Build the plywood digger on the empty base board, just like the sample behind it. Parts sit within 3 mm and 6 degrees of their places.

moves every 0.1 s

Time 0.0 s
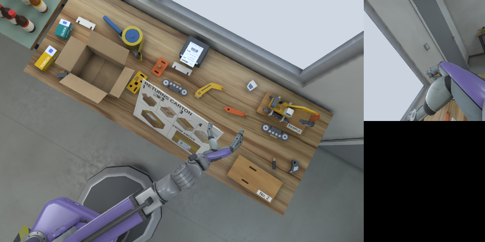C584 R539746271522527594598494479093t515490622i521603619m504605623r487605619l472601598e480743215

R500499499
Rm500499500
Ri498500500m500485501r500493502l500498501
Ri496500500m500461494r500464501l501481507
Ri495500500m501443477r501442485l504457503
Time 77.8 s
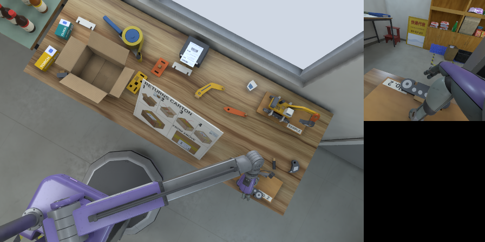C584 R586843203540589477446502416086t515497622i524599621m506596623r492531578l482532570e555794234

R498494497509498501500t500511500i500491502m500490500
R497494495511498502500t500511500i500491502m500490500
R497493494513498502500t500511500i500492501m500490500
R496493494514498502500t500509500i500491501m500489500
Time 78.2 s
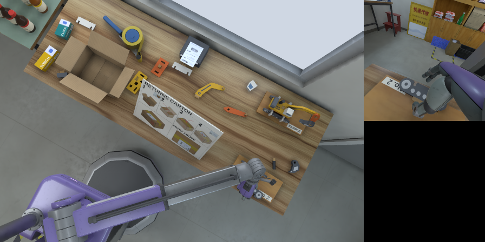C584 R585841202538592493449514415061t515510622i524588623m506584623r492531578l482532570e554788226

R496494494516497501500t500507500i500490500m500489500
R496495494517497500500t500505500i500490500m500489500
R496495493518496500500t500505500i500489500m500494500
R496495493518496500500t500506500i500489500m500494500
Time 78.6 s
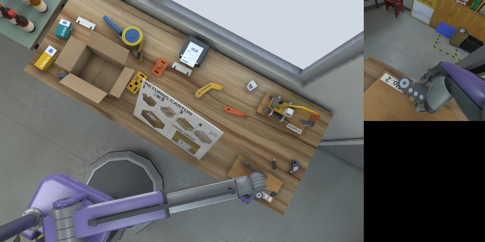C584 R584840200537591517452535419041t515517622i524575623m506572623r492531578l482532570e551781214

R496496493517497499500t500507500i500495500m500496500
R496497494517497498500t500507500i500495500
R496498494517497497500t500501500i500498500m500498500
R496499494517497497500t500505498i499493499m500495498r500499498l500500499
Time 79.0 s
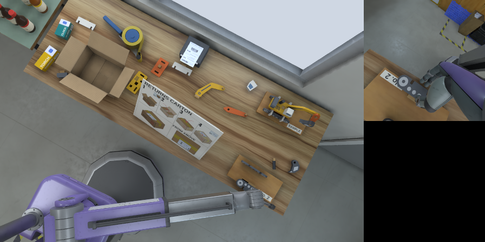C584 R582839199538583541457555428030t515523622i524569623m506568623r492531578l482532570e548778200

R496500495517497496500t500501500i500499500m500499500r500500499l500501501
R496501495516497496500t500501500
R496502495515498496500t501508498i500497499m500497499r500500498l501500500
R497503497512499496500t500501500i500501500m500501500r499500500l500500501
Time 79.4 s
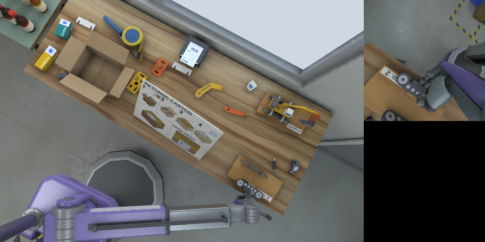C584 R581839197541570559462572441022t516528621i524565622m506565622r492531577l482532570e544779187

R498505498508499497500t500501500
R499507499505499499500t499498501m500503501r500500501
R499508500503500499500
R499508501
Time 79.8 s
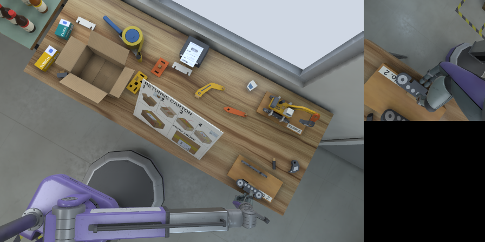C584 R581842197542564564465577446026t515527622i524568623m506568623r491531579l481532571e542783183

R499508501
R500509500
R500510500
R499510500
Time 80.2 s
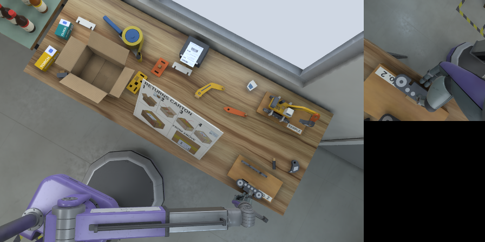C584 R581846197542564564465577446026t515527622i524568623m506568623r491531579l481532571e542786183

R499509501
R501506503
R503502506
R505500508
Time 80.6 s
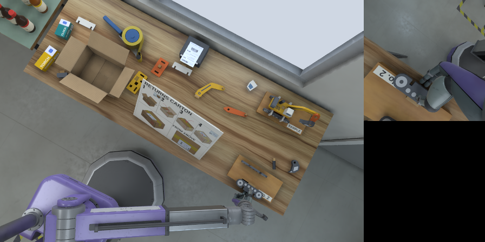C584 R582849199542564564465576446026t515527622i524568623m506568623r491531579l481532571e543789184

R505499509
R504497508
R502494505
R501492502t500501500m500499500r500500499
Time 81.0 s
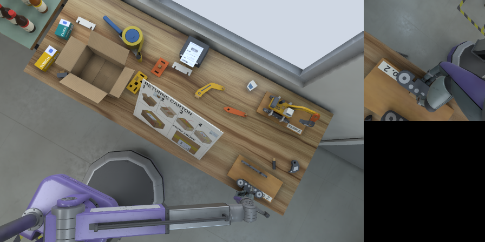C584 R584847202542565564465576446026t515527622i524568623m506568623r491531579l481532571e545788186

R501492501t501506499i500498500m500497499r500499498l501500499
R501492502t501512497i499494499m500494498r500499496l501499497
R501492503t502519494i499490498m500490497r500499496l502499496
R501493503t502518494i499490498m500490497r500499496l502499496
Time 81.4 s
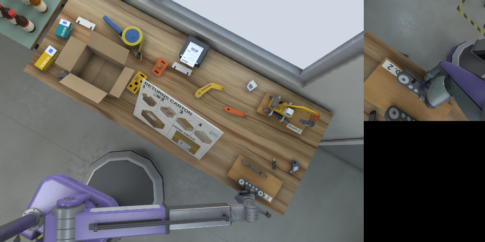C584 R584844202542565564465576446005t516541618i523561622m506561621r492531575l483531567e545785187

R501493503t502515494i499491498m499491497r500499496l502500496
R501494503t501515493i499490497m499491496r500499496l501500496
R501494503t501512494i499492498m499493497r500499496l501499496
R501495503t500511495i499491498m500492497r500499496l501499496
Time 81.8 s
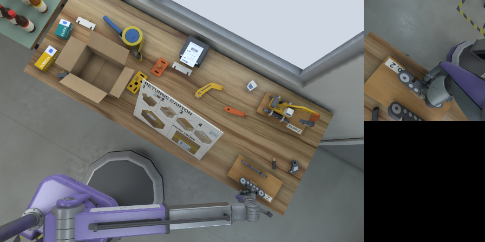C584 R585842204542565564465576446003t517542618i523560622m506559621r492529571l483530562e546784188

Rt500507497i499494499m500494498r500499496l501500496
Rt500504499i499495499m500496499r500499496
Rt499502500i500498500m500498500r500499496
Rt499500500i500499500m500500501r500500496l500501499
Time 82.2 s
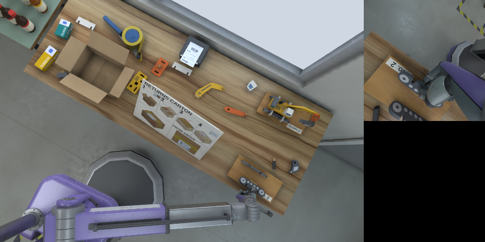C584 R585842204542564564465576446005t516540620i523560622m506559622r492528567l484531558e546783188

Rt499499500i500501500m500501500
Rt500502500i500498500m500498500r500501498l500500502
hold
hold
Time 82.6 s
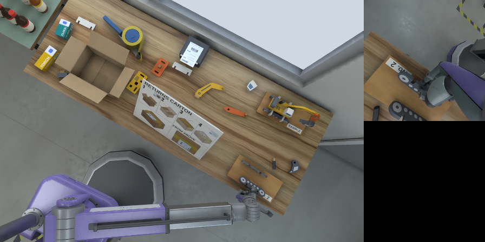C584 R585842204542564564465576446006t516539621i523560622m506560623r492529566l483531558e546783188

Rt500504499m500497499
Ri500498500r499501499
Rm500497499
Rt500504499l501500502
R500496500t501505498r500500499
